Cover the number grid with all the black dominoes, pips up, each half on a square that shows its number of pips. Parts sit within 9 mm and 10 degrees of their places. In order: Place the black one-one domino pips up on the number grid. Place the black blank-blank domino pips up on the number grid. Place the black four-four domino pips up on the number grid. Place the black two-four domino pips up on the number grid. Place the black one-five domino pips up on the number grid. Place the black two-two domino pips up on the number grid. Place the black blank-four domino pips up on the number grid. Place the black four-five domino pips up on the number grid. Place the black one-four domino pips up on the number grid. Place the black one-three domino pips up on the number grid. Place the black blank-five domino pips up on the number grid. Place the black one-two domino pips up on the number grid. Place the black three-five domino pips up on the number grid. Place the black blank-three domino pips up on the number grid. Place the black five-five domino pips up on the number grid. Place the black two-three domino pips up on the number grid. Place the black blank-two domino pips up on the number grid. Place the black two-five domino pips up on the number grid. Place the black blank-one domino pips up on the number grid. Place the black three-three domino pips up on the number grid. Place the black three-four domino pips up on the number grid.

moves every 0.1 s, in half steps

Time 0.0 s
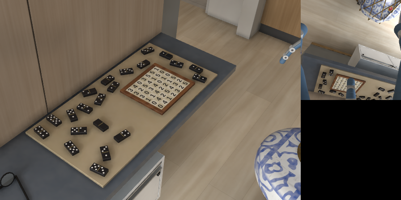C542 R633682500500600500431500428142t500418647i571541647m429541647e635581428

hold
B502500501
B508502503
B517504506
B525506508
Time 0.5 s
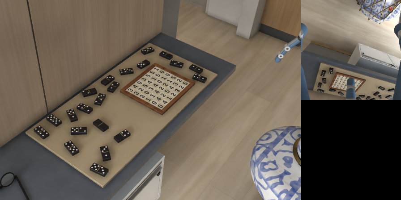C542 R628682502500600500432500427142t500418647i571541647m429541647e632581430

B532507511
B537508513
B541510514
B545511515
B547511516
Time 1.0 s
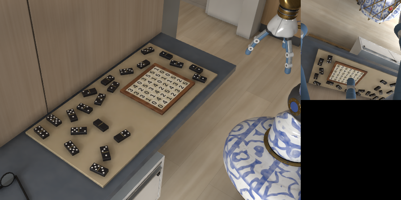C542 R604682512500600500436500423142t500418647i571541647m429541647e613581440

B547511517
B545510516
B541509514
B537509513
B531508511
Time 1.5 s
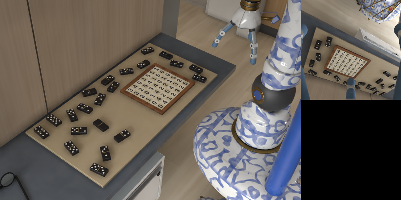C542 R579682522500600500440500420142t500418647i571541647m429541647e591581450

B525506509
B517503506
B509501503
hold
hold
